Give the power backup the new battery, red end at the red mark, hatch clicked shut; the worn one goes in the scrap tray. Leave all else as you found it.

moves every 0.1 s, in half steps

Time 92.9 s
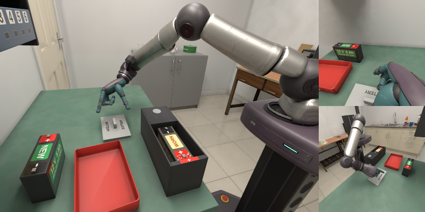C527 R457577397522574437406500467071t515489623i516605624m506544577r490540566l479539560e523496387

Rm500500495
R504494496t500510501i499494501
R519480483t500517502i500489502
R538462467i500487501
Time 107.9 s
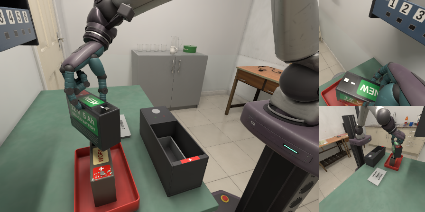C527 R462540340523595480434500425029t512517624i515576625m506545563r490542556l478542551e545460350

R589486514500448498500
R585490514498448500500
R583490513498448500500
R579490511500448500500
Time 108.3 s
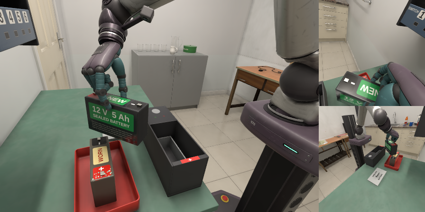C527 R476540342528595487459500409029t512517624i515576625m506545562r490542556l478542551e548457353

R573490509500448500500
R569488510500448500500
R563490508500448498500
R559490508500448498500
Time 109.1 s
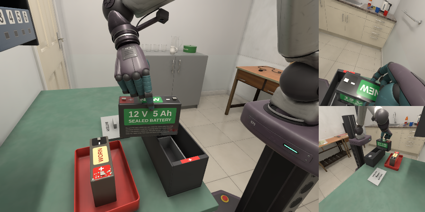C527 R496540346530595505516500401029t512517624i515576625m506545562r490542556l478542551e550455353

R542488505500448500500
R538488504500448500500
R536488504500448500500
R534490504500448500500
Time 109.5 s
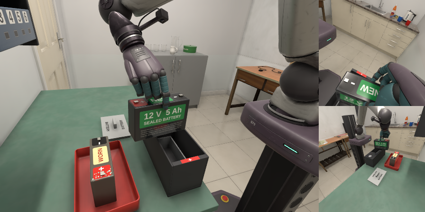C527 R502540347527595514544500410029t512517624i515576625m506545562r490542556l478542551e551455351

R534490504500450500500
R534490502500450498500e508498495
R532488502500450500500e508496495
R530488502500448500500
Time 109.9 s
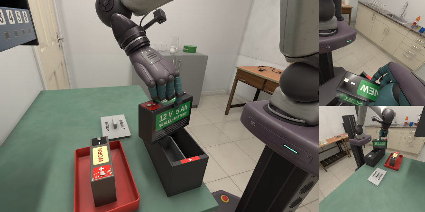C527 R507540347522595521567500426029t512517624i515576625m506545562r490542556l478542551e552454350

R526488502500448500500
R524490502500448500500
R522490503502448500500e513500453
R520490501502448500500e519508423
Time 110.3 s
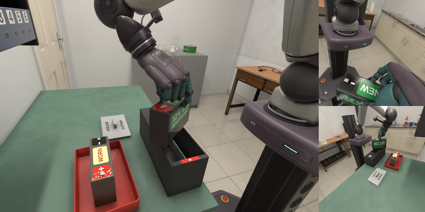C527 R510540348515595526586500449029t512517624i515576625m506545562r490542556l478542551e555453347

R516490501502448500500e523514398
R514490499500450500500e527522392
R512488501500450500500e531526390
R512490501500450500500e535530391
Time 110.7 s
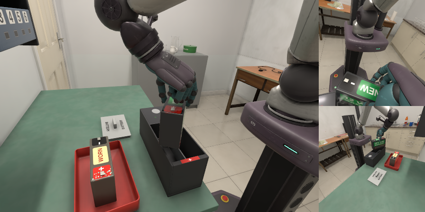C527 R512541348507595530597500476029t512517624i515576625m506545562r490542556l478542551e559456330

R512490501500448500500e539534395
R512492501500448502500e542538401
R510494501500448502500e544540407
R510494501502448502500e547540415
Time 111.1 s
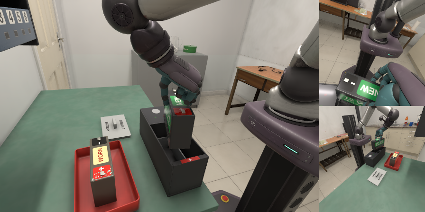C527 R513541348498595530600501505029t512517624i515576625m506545562r490542556l478542551e566462314

R508496503502448500500e547542423
R508496503502450500500e548540431
R506498504500458500500t509545483r500501499e539532447
R506496504500470500500
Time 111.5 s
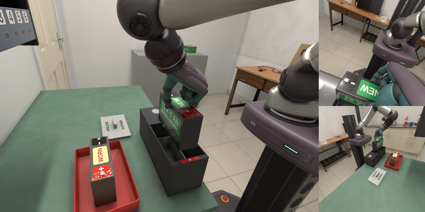C527 R514543348490595529595501531029t512517624i515576625m506545562r490543556l478542551e574468302

R504494504500482500500
hold
R502490502
hold
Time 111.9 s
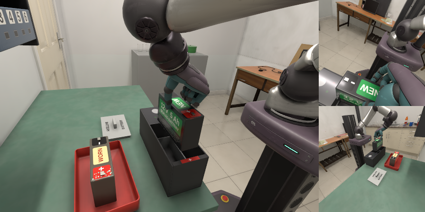C527 R514543348488595528593501536029t513517624i515576625m506545562r490543556l478542551e576469300

hold
hold
R502490502
R502492502
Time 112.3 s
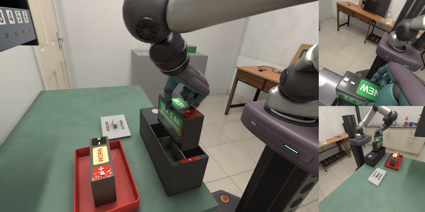C527 R514543348488595528593501536029t513517624i515576625m506545562r490543556l478542551e576469300

hold
hold
hold
hold
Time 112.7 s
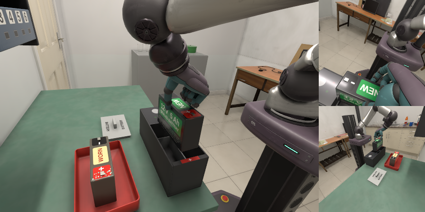C527 R514543348488595528593501536029t513517624i515576625m506545562r490543556l478542551e576469300

R502506502500506502500e491528479
R502526500500508502500e484548467
R502550500500508502500e477558461
R500566500e478562463
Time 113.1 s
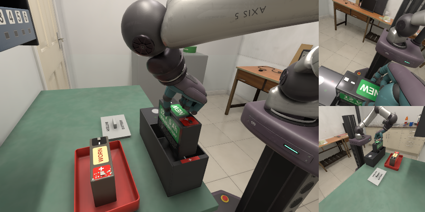C527 R514550348489595529595501533029t513517624i515576625m506545562r490543556l478542551e574475296

R502568502e480566463
R502562502t506545483
R502540502
hold
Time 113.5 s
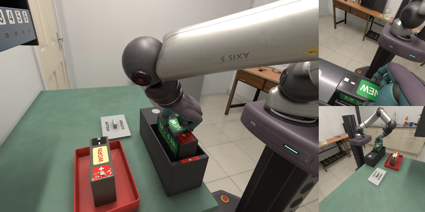C527 R513560348489595529595501532029t512517624i515576625m506545562r490543556l478542551e571484291

hold
hold
hold
R502492502498504500500
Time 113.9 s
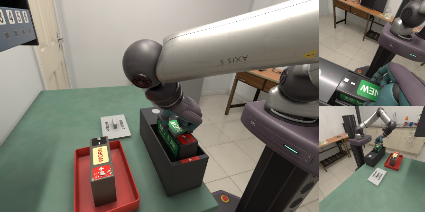C527 R513561348489595529595501532029t512517624i515576625m506545562r490543556l478542551e571485291

R502494502498506502500
R502498502
R502502502
R502506502
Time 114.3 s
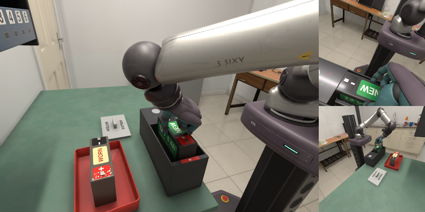C527 R513563348489595529595502530028t512517624i515576625m506545562r490543556l478542551e570485291

R502506502
R502502502
hold
hold
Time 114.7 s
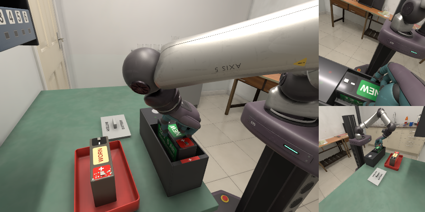C527 R513565349489595529595502530028t511517624i515576625m506545562r490543556l478542551e570486290

hold
hold
R502506500
R502524500
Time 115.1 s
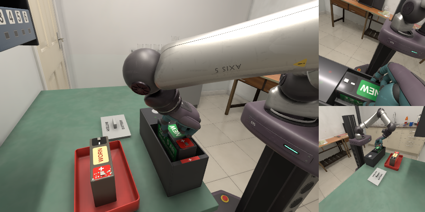C527 R514566348489595529595502530028t511517624i515576625m506545562r490543556l478542551e570486290

R504538500
R504540500
R504532500
R502522502
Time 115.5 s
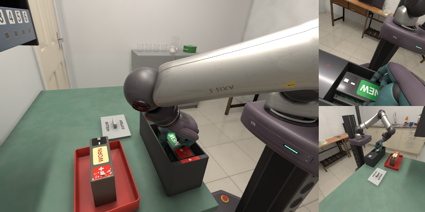C527 R514573348489595529595502530028t512517624i515576625m506545562r490543556l478542551e568490289

R502510502
hold
hold
R500504502t505535490i504465489
R500502502t502512498i501487498
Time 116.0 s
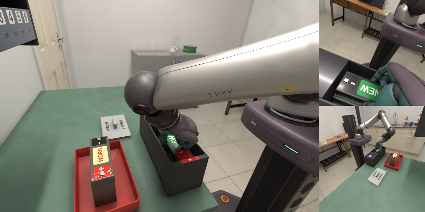C527 R514574348489595529595502530029t512517624i515576625m506545562r490543556l478542551e567491289

Rt500499500i500501500
R500496502t500497500i501503500
R502482502t500495500i500505500
R502462502t502495500i500505500m500499505r500498504l501498503
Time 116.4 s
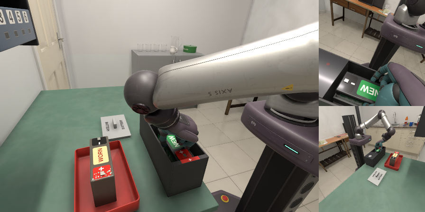C527 R514573348489595529595502530034t511514624i515580625m506545563r490543556l478542551e567491289

R502440502t504496500i500505500m500498507l500499503
R502426502t503500500m500499508r500498507l501498505
R500428502t502503500i500498500m500500506l500499503
R500440502i500496500m500500505r500500504l500500502
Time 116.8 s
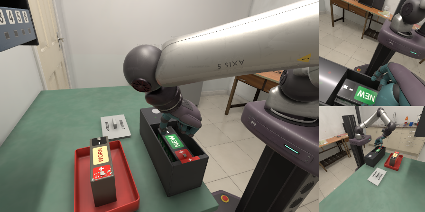C527 R514562348488595528595503530036t515512624i515583625m506544572r490540563l478540556e570485291

R500460504r500500502l500500502
Rr500500502
Ri500499500r500500502
Rl500500501
Rl500500501
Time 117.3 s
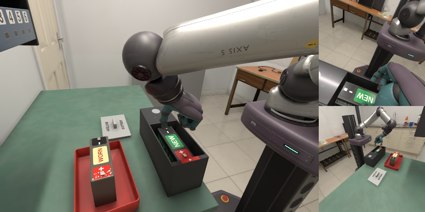C527 R514559348489595529595502530033t515514624i515580625m506544574r490541566l478540559e571483292

hold
Ri500501500m500500501
Rt500494501i501508501m499501512
Rt500485501i504515501m498512533
Rt500478499i507521499m499541547
Rt500480498i506518498m501555539l501499501
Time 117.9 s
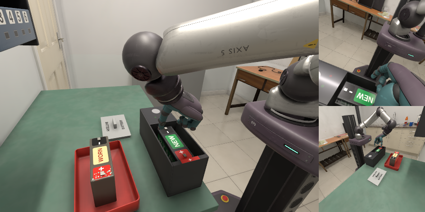C527 R514559348489595529595502530059t515500625i519594626m505555607r490541566l478540559e571483292

Ri505511498m502550518
Ri502505499m502529503
hold
Rm500504499
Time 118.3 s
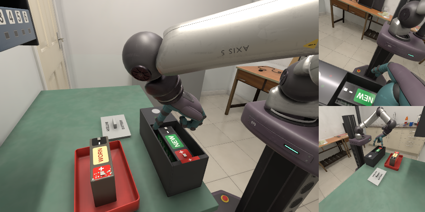C527 R514559348489595529595502530096t515488623i523606624m506605626r490541566l479539560e571483292

R500498504500508500500t500516501i500488501m500489499
R494498506500522500500
R489498511502540500500i500487500m500488500
R483498515502554500500t500511500i500489500m500488501
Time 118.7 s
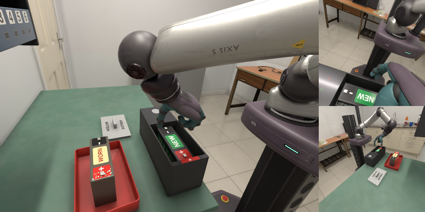C527 R513559349492595530598502520075t515503624i523593625m506595625r490541566l479539560e568484292

R477498518504566500500t500513500i500488500m500488500
R475498522504570500500t500514500i500488500m500488500
R471498524504572498500t500511500i500489500m500488500
R472496526504572498500t500509500i500488500m500488500
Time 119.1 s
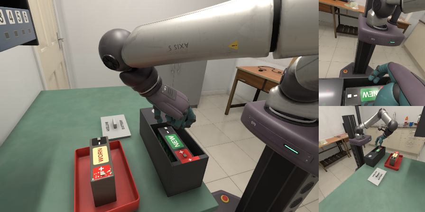C527 R509558352504594533598502483047t515518624i523579625m506580625r490541566l479539560e555488298

R470496528506572498500t500509500i500488500m500488500e420510563
R468498530506572498500t500502499i500498499m500498499e427490577
R464498532506572496500t501518495i499491498m500490497r500500498l500501498e430476593
R462498537506572496500t500503500i500497500m500496500r500500501l500501500e433472603
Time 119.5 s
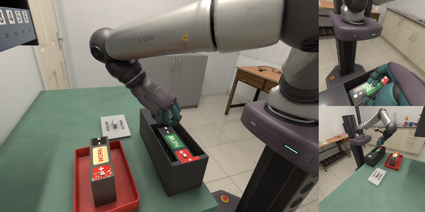C527 R505558356519593532584502445028t515526623i523569625m506570624r490541565l479539559e542489309

R458498539506572494500t500500501i501498501r500500501e439472608
R457498541506572494500t500501500i500499500m500499500r500500501l500500501e445476610
R455498541506572494500t502523492i499488496m499489495r500500497l500500498e451480613
R455498543504572494500t500506499i500496499m500496499r500500499l500499500e457484615
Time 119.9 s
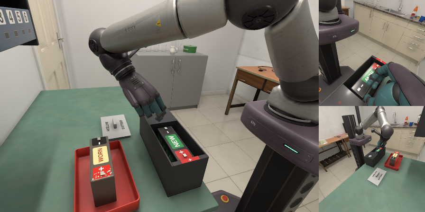C527 R498558362535591524555501416013t516535622i523563624m506563623r490541565l479540559e532484327

R453500547503572492500t501513496i499493498m500493498r500500498l500500498e462488619
R449500551503572492500t499484505i501507503m501507504r500500502l500500501e466492620
R445504554501572490500e472498622
R442508556501572490500e476504624
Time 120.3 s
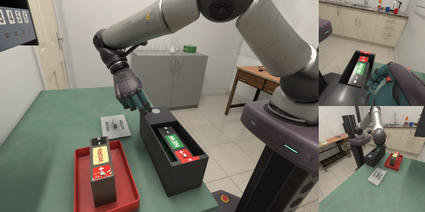C527 R490558369546588510518502402015t515533623i523563625m507564625r490540566l478539559e526483346

R442512558499574488500m500502500e482510623
R440514562497574490500e488514621
R438518564497574490500e489522613
R438520564495572490500e492530599
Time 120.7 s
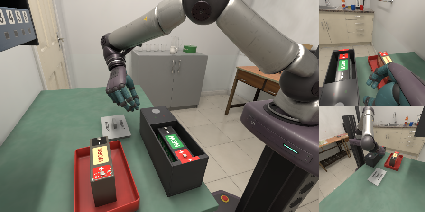C527 R480560378552585488477501403023t515528625i524565626m507566625r490540566l478539559e524485365

R436530566495572488500
R434540568493572490500
R434552568493574490500
R436560566491574491500
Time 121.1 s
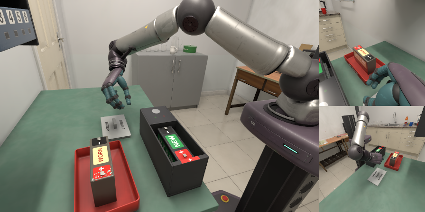C527 R469566388548581465440501420023t515528625i524565626m507566625r490540566l478539559e522492379

R444564560489574491500
R453568553490572493500
R465562540490566495500
R478550528492552497500
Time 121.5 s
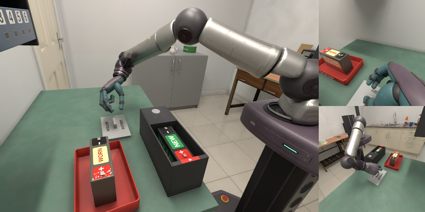C527 R460575395535576446416501446023t515528625i524565626m507566625r490540566l478539559e522499387

R487532517496536498500
hold
R500506502
hold
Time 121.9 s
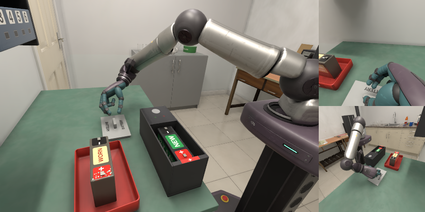C527 R457580398525574438407501464023t515528625i524565626m507566625r490540566l478539559e522499388

hold
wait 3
R504498496
R504496494
hold
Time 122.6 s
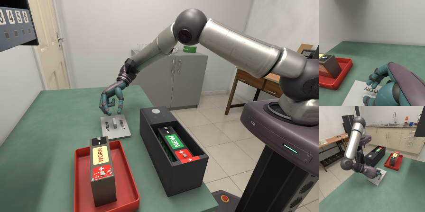C527 R457580398524574438407501464023t515528625i524565626m507566625r490540566l478539559e522499387

hold
hold
R502520500
R500542500498500502500
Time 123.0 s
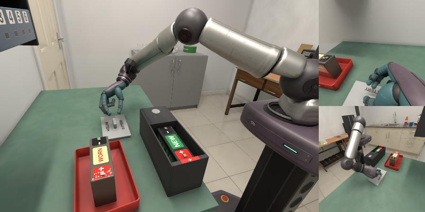C527 R457580397524574438407501464023t515528625i524565626m507566625r490540566l478539559e522499387

R500556500
R500556500
R502546498
R504536498
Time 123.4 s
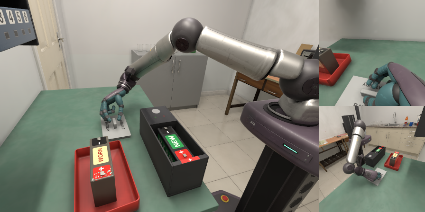C527 R457590397524574437407500464023t515528625i524565626m507566625r490540566l478539559e520506389

R504522498
hold
R502502500
hold
Rm499501501
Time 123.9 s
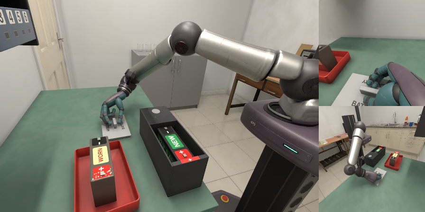C527 R457592397524574437407499464023t515528625i524565626m507565625r490540566l478539559e520507390

hold
Rt500506500i500494500m499496501
hold
Rt500506500i500493500m500496501
Rt500505500i500493500m500494500
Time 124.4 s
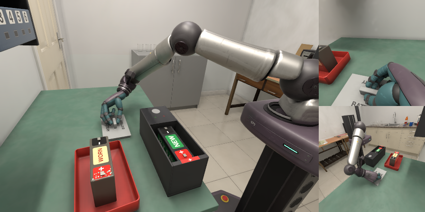C527 R456592397523574437407499464014t515532625i524559626m507563626r490540566l478539559e520507390

Rt500500499i500493500
Rt500500499i500493499m499493499
Ri499498499m499493499
Rm499493499
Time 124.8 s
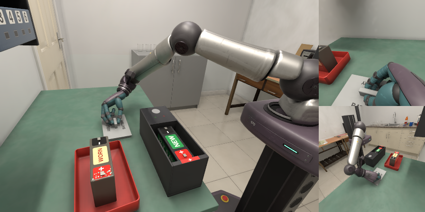C527 R456592397523574437407499464012t515530625i524555626m507559626r490540566l478539559e520507390

Rt500502500m500493499
Rm500493499
Ri500499500m500495499
Rt502520493i498490496m499492495r500500499l501500499
Rt504537483i496481491m498484490r500500497l501500497
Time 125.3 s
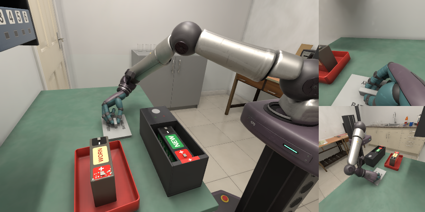C527 R457592397524574437407499464007t515532624i523554625m507555625r490540566l479539559e520507390

Rt507547472i494476487m497478485
R504488500t507545473r500500497
R504466502t508546473m500479488r500500497l500500498
R504430498t507545473i493476487l500500498
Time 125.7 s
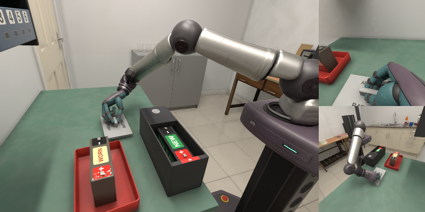C527 R457590397524574437407499464005t515534624i525553625m507554625r490540562l479540556e520506389

R506396494500502500500t506539479i494480490m498481489r500500497l501501498
R513374489t505535483i495482491m498483490r500500497l501501498
R521364481t506539479i494479489m498481488l500501498e534394466
R536368470500502500500t507543476i495476488m498479487r500501497l500500498
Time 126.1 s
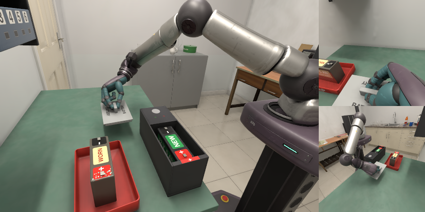C527 R459570396523574437406499465005t515534624i523554625m506554625r491540559l479541553e523493385

R551376455t507544473i496475486m498478486l500500498
R568396439500502500500l500501498
R583418426500502500500t507544474r499501499
R597444416
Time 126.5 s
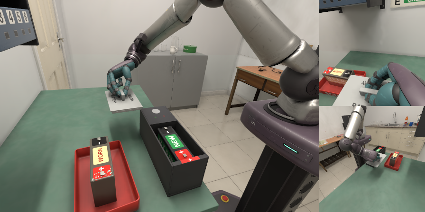C527 R469554386522574437406499467005t515534624i523554625m506554625r490542557l479541551e532474376

R604470409500502498500
R608490407r500501499
R608506407500502498500
R608516407500502500500
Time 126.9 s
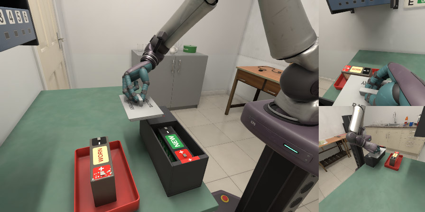C527 R486553371521574436405500468005t515534624i523554625m506554625r490542556l478542551e543461366

R606524409500502500500
R606528409500502500500
R604530411
R595526420
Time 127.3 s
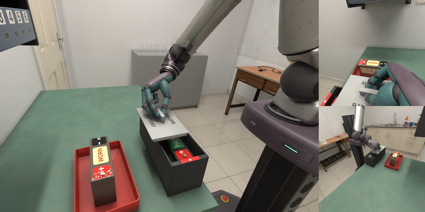C527 R503557356520574436405499470005t515534624i523554625m506554625r490542556l478542551e553453360

R580520433
R555512452500500500500
R532504474
hold
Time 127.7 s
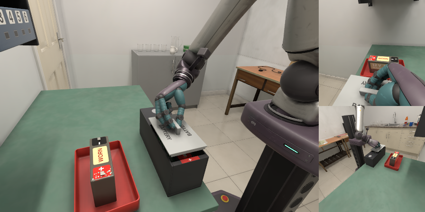C527 R512559348520574436405500470005t515534624i523554625m506554625r490542556l478542551e558450357

hold
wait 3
R500500502
R500500504
hold
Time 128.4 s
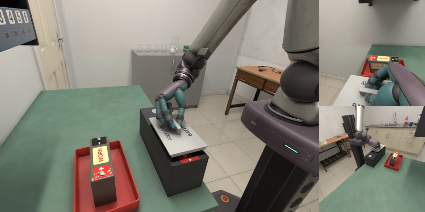C527 R512559349520574436405500470005t515534624i523554625m506554625r490542556l478542551e558450357

hold
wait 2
R502506502
R502512502498500500500
R502518502i494474486m498479487
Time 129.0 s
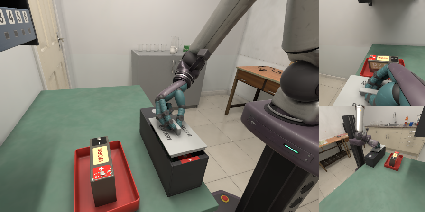C527 R512560349520574436405500470005t515534624i523554625m506554625r490542556l478542551e557450357

R502520502498498500500
R504518502
R504518502
R502520502
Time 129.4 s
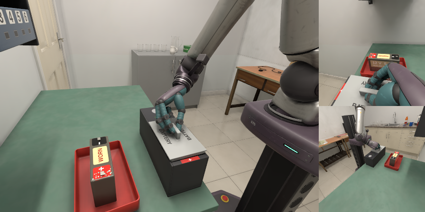C527 R512564349521574436405499469005t515534624i523554625m506554625r490542556l478542551e554452358

R502522502
R500524502
R502526502
R502526502t507545473i494476487m498478487
